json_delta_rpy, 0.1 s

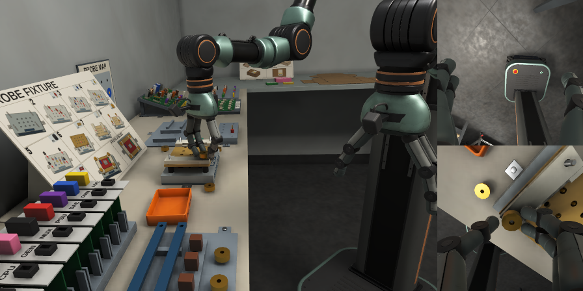R 559 -204 82, 0 0 -100, 5 -100 0, 27, tips 0 -22 145, 12 21 147, -12 21 147. L 484 183 114, 0 0 -100, 0 -100 0, 126, tips 0 75 145, 12 -74 147, -12 -74 147. Base. Camera 941 367 348, -56 -75 -35, -79 61 -5

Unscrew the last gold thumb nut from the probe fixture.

{"right": {"position": {"x": 0.4, "y": 0.2, "z": 0.1}, "rotation": {"roll": -0.2, "pitch": -0.1, "yaw": -12.0}}}
